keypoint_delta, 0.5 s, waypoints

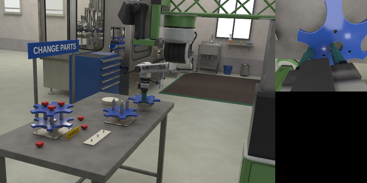R 71 520 1869, 0 100 0, 9 0 100, 59. Base. Camera 604, 1 24 97, 100 -5 0

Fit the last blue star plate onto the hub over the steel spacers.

R429415419493501511507500489 B500500500
